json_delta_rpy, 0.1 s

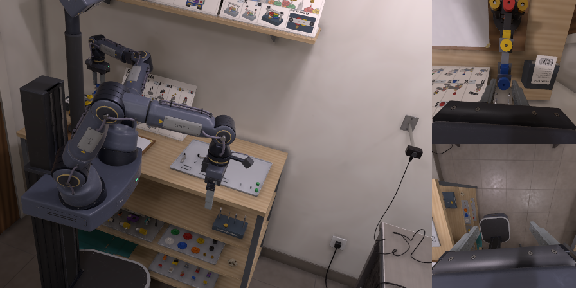R 527 -189 359, 0 0 -100, 0 -100 0, 110. L -283 647 214, 0 0 -100, -99 17 0, 33. Base. Camera 665 -1159 1136, -13 84 -52, 97 23 13

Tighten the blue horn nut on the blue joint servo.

{"left": {"position": {"x": -0.1, "y": 0.7, "z": 0.0}, "grip": 0.13}}
